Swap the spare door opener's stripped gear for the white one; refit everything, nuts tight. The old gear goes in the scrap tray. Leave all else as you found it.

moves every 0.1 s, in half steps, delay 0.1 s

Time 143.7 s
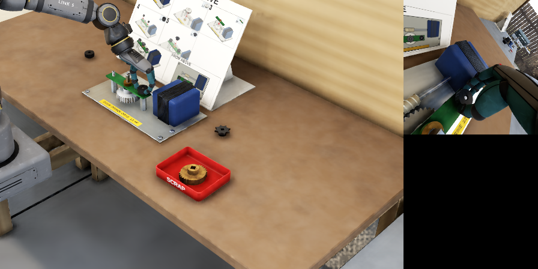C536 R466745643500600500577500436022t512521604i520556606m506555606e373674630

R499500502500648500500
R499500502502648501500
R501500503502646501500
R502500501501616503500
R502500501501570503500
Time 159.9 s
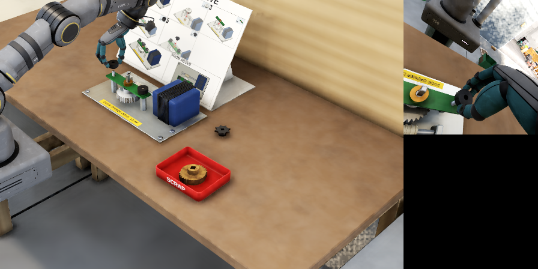C536 R443740667501600495406499466023t511520604i521555605m505554605e418686620

R501522498
R501520498
R501516498
R501510498t504516496m500495498
hold
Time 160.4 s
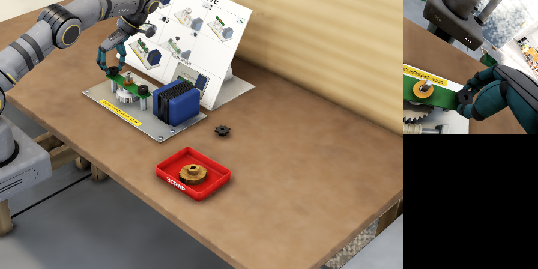C536 R443744667501600494406499466023t511520604i521555606m505554605e419688620

hold
R503502499500548500500
R504502500500596500500e507444452
R506500501502634501500
R506500501502646501500
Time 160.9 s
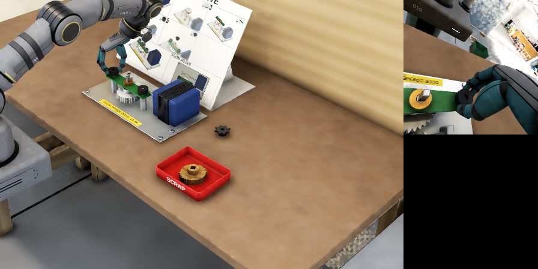C536 R443745667499600494400499497022t512520604i521555606m506554605e420685617

R507500499502648501500
R508500497499650502500
R506500496499648502500
R506500496500648500500t504516496i497489496
R505500494500648500500
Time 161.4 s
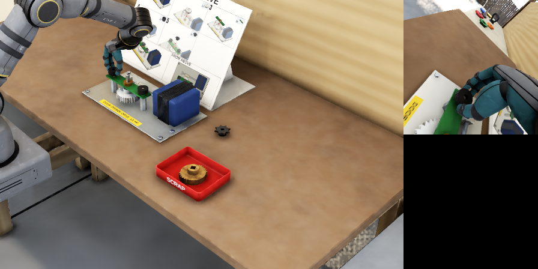C536 R444745667494600498450499586022t512520604i521555606m506554605e413665602

R504500493500646500500
R504500493500628500500
R502500492501608498500
R501502494500592500500
R501502494500582500500
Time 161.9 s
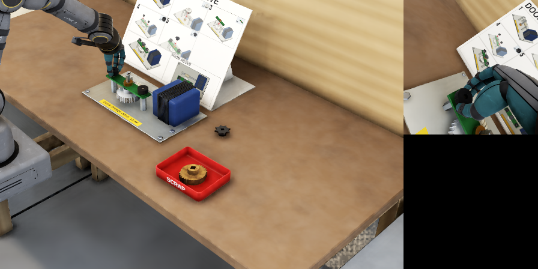C536 R445745666495600503542499591022t514520604i520556605m505554605e396653594

R499502497500572500500
R499502497500564500500
R499502497498560499500t500515496i498487496
R501502498498562499500e421516558
R499502497496576498500
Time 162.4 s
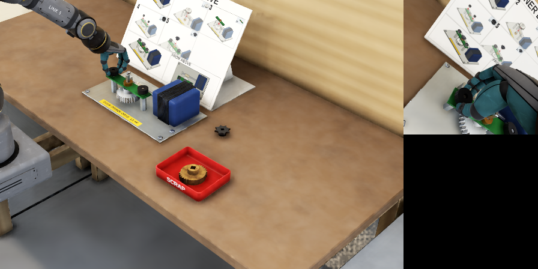C536 R444745666496600506581500558022t514521604i520557605m505554605e383652600

R500502496496596498500
R499500497496616498500
R499498497497632496500
R498498499497642496500
R496500498496646498500
